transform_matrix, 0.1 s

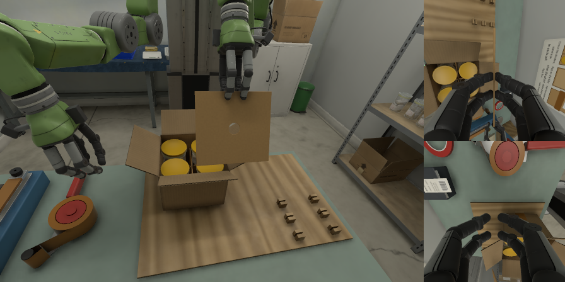R 558 -312 1027, 8 27 -96, -100 1 -8, 12, tips 19 -14 146, 18 14 147, -18 13 146, -18 -14 146. L 497 15 1163, 48 -1 -88, 87 -1 48, 0, tips 19 6 146, 18 -8 147, -18 -7 146, -18 6 146. Base. Camera 909 -132 1365, -76 19 -62, 19 98 7
right matrix: 0.011 -0.996 0.083 0.558 -0.962 0.012 0.272 -0.312 -0.272 -0.083 -0.959 1.027; gripper: 0.012; thumb: 0.019 -0.014 0.146; index: 0.018 0.014 0.147; middle: -0.018 0.013 0.146; ring: -0.018 -0.014 0.146
left matrix: 0.015 0.875 0.484 0.497 1.000 -0.014 -0.007 0.015 0.001 0.484 -0.875 1.163; gripper: 0.000; thumb: 0.019 0.006 0.146; index: 0.018 -0.008 0.147; middle: -0.018 -0.007 0.146; ring: -0.018 0.006 0.146
base: 0.000 0.000 0.000

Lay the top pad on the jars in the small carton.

right matrix: 0.011 -0.997 0.082 0.558 -0.962 0.012 0.272 -0.312 -0.272 -0.082 -0.959 1.027; middle: -0.018 0.014 0.146
left matrix: 0.016 0.873 0.488 0.467 1.000 -0.013 -0.009 -0.028 -0.002 0.488 -0.873 1.162; thumb: 0.019 -0.010 0.138; index: 0.018 0.016 0.134; middle: -0.018 0.014 0.135; ring: -0.018 -0.013 0.135
